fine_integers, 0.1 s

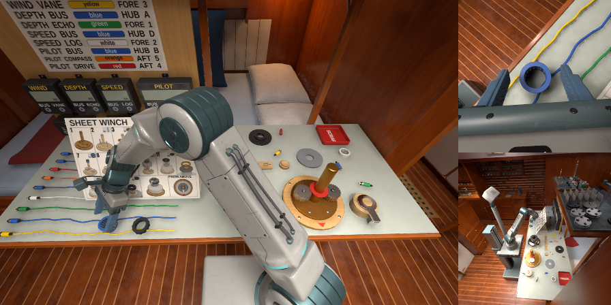R 271 542 55, -44 44 -79, 71 71 0, 70. Base. Head -1 47. Camera 2 149 647, 68 -1 -73, -1 -100 0
27115,54244,5509,-9560,-23188,-3309,6974,0,0,0,-137,8232

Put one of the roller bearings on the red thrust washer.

27160,54351,3179,-9555,-23179,-3301,6974,-7,0,-1,-137,8232
